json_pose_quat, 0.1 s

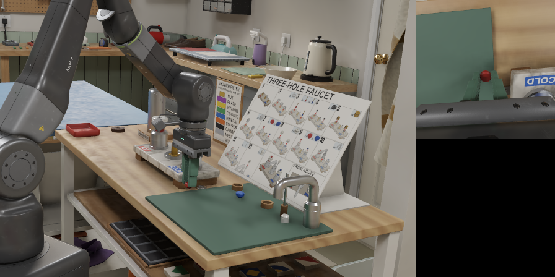R 491 -140 42, 0 0 -100, 46 89 0, 19. Base. Camera -631 -896 495, 82 52 -25, 55 -84 6
{"arm": {"position": [0.491, -0.140, 0.042], "rotation": [0.001, 0.234, 0.972, 0.001], "gripper": 0.019}, "base": [0.000, 0.000, 0.000]}

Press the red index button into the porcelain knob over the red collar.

{"arm": {"position": [0.494, -0.135, 0.083], "gripper": 0.000}}
